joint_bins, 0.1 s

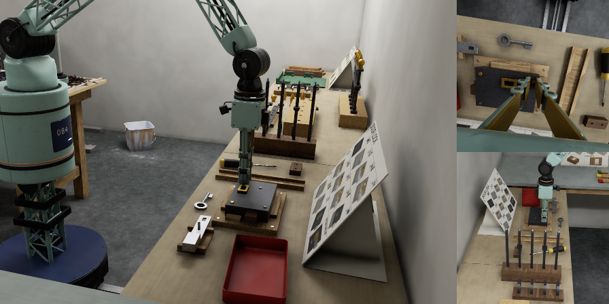R joints 12 54 90 0 37 -12, 880 -179 840, 0 0 -100, -1 100 0, 15. Torso joints 150. Base. Camera 1087 -1349 1362, -20 91 -35, 97 23 4

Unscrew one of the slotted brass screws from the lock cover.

128 128 128 128 128 128 0 128 128 128 128
